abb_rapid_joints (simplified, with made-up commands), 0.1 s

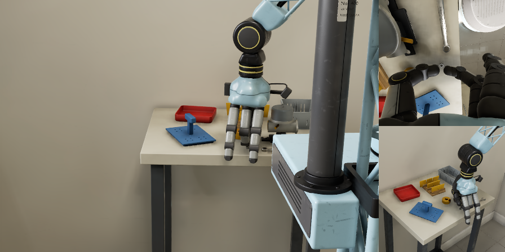R joints 17 43 49 120 -52 40 -93, 575 206 878, 0 0 -100, -94 33 0, 8, tips 0 -17 158, 30 101 173, 0 14 160, -30 102 173. Torso joints 504. Camera -935 483 1426, 95 -8 -31, -8 -100 1
MoveAbsJ [17.1,43.2,48.6,120.4,-52.5,40.4,-93.4], v10, fine, tool0;
g_MoveTo 7.7;
Set_thumb [0.0,-17.2,158.0];
Set_index [30.3,101.1,173.3];
Set_middle [0.0,13.8,160.0];
Set_ring [-30.3,101.6,173.0];
Set_torso [503.7];

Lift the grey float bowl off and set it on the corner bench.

MoveAbsJ [19.9,39.5,51.3,119.9,-46.8,42.9,-91.8], v200, fine, tool0;
g_MoveTo 19.8;
Set_thumb [0.0,-22.4,158.0];
Set_index [30.3,117.3,162.8];
Set_middle [0.0,20.0,160.0];
Set_ring [-30.3,118.1,162.4];
